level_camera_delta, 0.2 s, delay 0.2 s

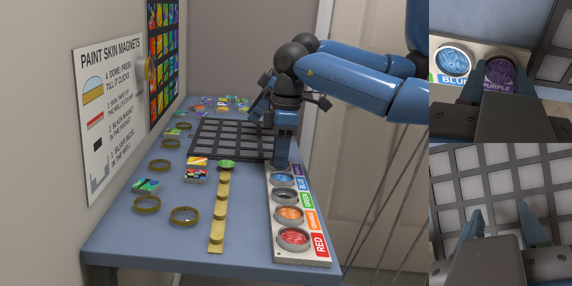R 121 288 962, -52 85 5, 9 0 100, 53. L 164 329 756, 0 100 0, 9 0 100, 42. Base. Camera 362, 1 36 93, 100 -4 0

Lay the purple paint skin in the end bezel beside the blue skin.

R500500500 L500496500500500500515 B500500500
